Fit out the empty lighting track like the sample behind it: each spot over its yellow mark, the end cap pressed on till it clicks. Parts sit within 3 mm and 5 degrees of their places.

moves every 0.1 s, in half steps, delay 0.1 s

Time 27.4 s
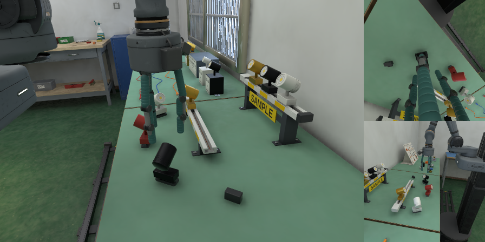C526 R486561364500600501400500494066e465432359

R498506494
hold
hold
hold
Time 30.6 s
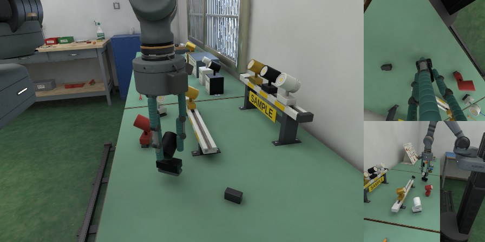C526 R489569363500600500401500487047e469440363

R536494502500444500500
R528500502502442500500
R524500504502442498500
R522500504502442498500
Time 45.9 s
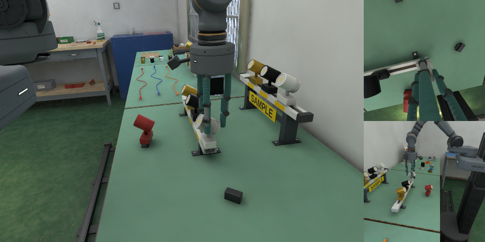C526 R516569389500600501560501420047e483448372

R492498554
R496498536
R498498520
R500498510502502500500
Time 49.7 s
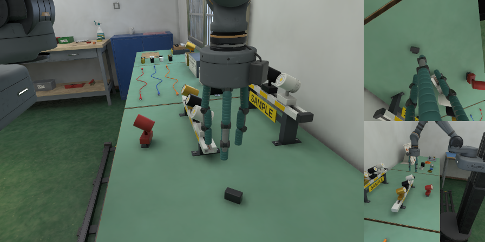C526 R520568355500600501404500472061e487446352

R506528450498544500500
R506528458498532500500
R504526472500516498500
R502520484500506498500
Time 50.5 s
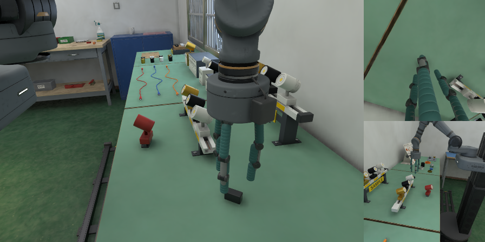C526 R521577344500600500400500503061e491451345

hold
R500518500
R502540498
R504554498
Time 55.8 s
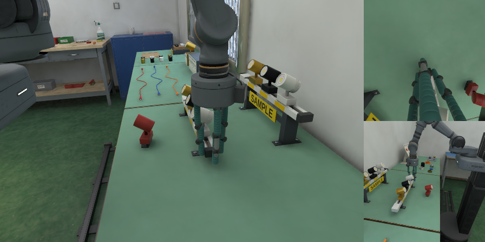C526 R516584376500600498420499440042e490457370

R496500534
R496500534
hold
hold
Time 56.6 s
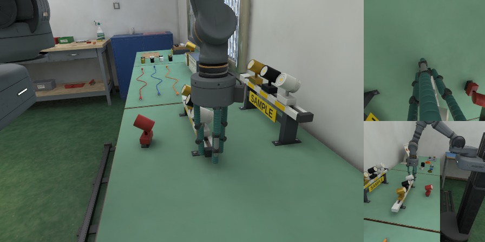C526 R516584376500600498420499440042e490457370

R500500494
hold
R500500496
hold
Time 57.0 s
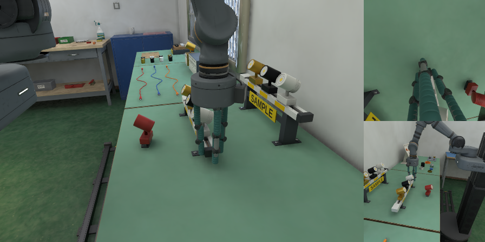C526 R516584376500600500420500440042e490456369

R500500498500500500500
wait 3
R500500500
hold
hold
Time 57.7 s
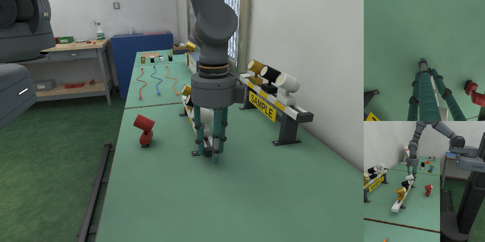C526 R516584376500600499420500440042e490457369

hold
R500500498500500500528
hold
R500500500
hold
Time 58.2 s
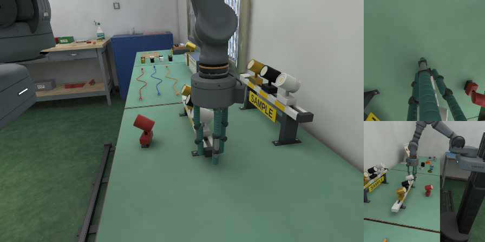C526 R516584376500600500420500440053e490457369

hold
hold
hold
R500488498
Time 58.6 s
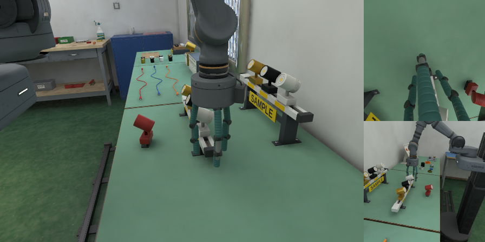C526 R516584376500600500420500440070e490457369

R500470494
R494446492
R482428490
R468422486
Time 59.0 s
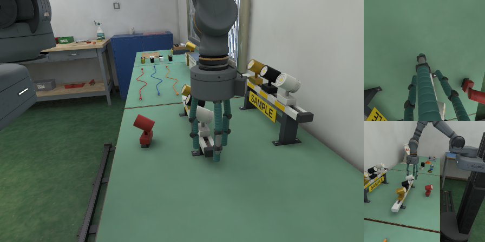C526 R515577375500600500420500440070e487451367

R454428480500500500500
R448442476
R448456478
R456470482
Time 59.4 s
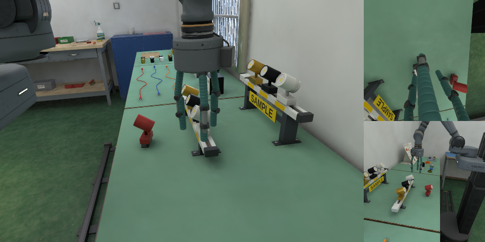C526 R505560370501600500420501440070e471436362

R468480486
R482488492
hold
R498500500
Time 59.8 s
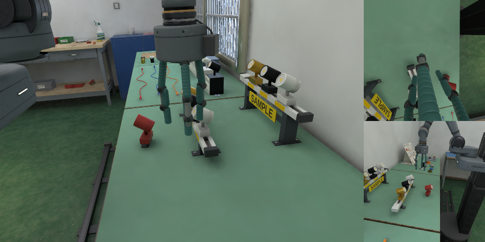C526 R499556368501600500420501440070e466433361

hold
hold
hold
hold
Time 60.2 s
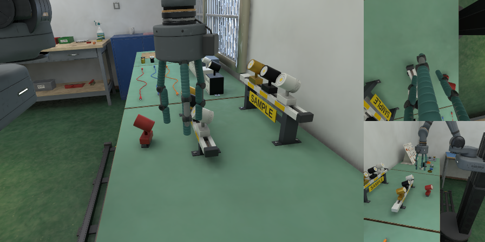C526 R499556368500600500420500440070e467433361

hold
hold
hold
hold
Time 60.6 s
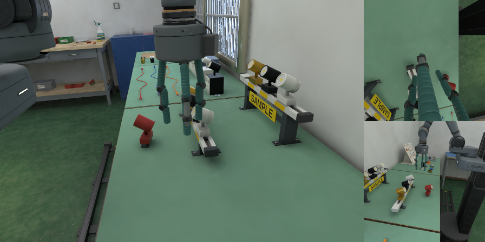C526 R499556368500600500420500440070e467433361

hold
hold
hold
hold
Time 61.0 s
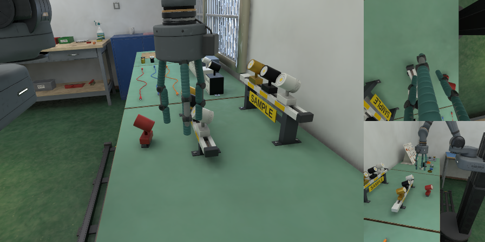C526 R499556368500600500420500440070e467433361

done
